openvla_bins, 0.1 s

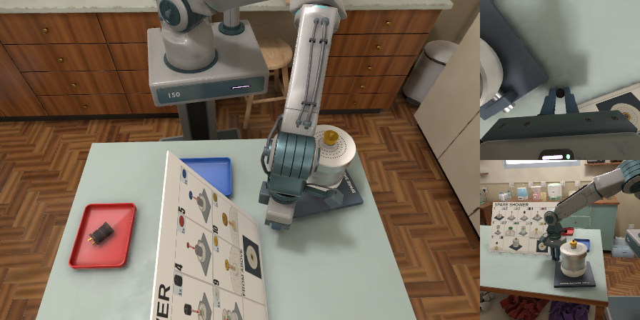R 82 130 673, -1 61 79, -26 76 -59, 17. Base. Camera 627, 1 -61 -80

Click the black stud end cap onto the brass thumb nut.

128 128 128 128 128 128 0 128 128 128
